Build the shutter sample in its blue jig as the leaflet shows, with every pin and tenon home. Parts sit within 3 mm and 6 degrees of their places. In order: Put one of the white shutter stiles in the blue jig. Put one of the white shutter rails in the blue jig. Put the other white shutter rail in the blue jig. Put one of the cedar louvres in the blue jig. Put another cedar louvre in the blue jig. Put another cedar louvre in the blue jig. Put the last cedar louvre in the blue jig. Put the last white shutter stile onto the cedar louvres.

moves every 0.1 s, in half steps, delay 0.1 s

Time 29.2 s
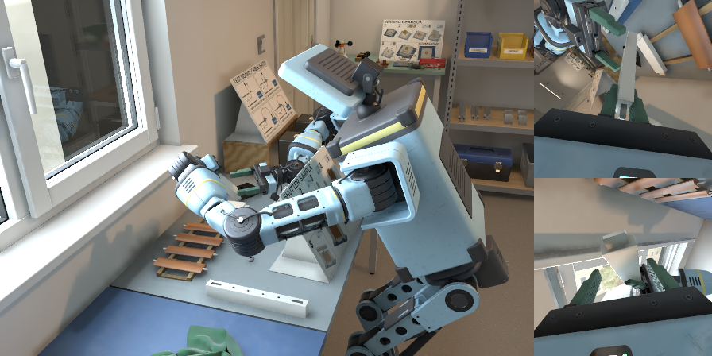C524 R462683645406505467533525409081e552655727 L447669635528547584417556496020e477663529

R500490568465500461486
R495498581468508458500e545442532
R492518585472518458500 L505500502499502503500
R491540581477528460500 L517504503496506506500
R490562570483534462500 L535506508493512514500
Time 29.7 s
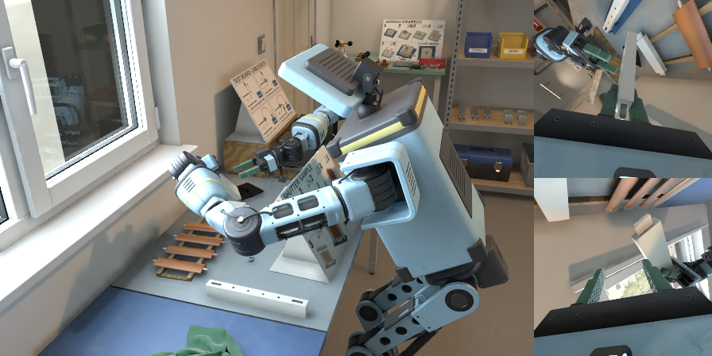C524 R462684665409529470526484405067e562643735 L448669636528548583416554497020e477663529

R492578559487538466500 L556508516487520524500
R499580547490534474500 L576510522482528532500
R509568535494524483500 L590508525478534539500
R512548527498514490500 L597506524478536543500e489460529
R514524520 L594506519478534543500e489454534
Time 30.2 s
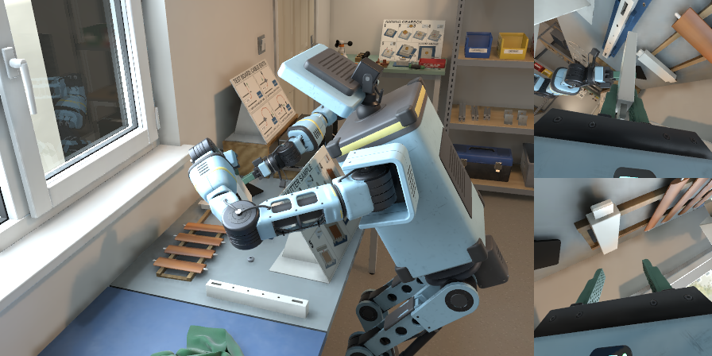C524 R462703679413549491493471405067e560646733 L468671641529568567405528513020e474656534

R510510513500502500500 L583506513479530540500
L570510508481524535500
L548512504486518526500
L529512502491512515500
L513508500496506506500
